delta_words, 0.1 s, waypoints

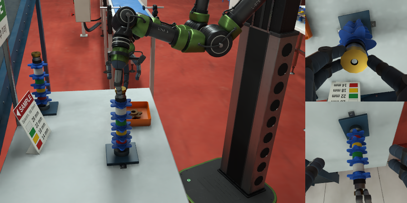R -102 552 1275, 2 82 -57, 100 0 3, 94, tips 0 -56 145, 12 55 146, -12 55 146. L -97 521 1092, 0 100 1, -13 1 -99, 28, tips 0 23 144, 12 -22 146, -12 -23 146. Base. Camera 809, 1 46 89, 100 -3 0

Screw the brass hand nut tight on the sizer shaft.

R left 1 open 1t500500500i500500500m500500500 L right 0 cw 1 close 14t500491497i500508498m500508498 B500500500
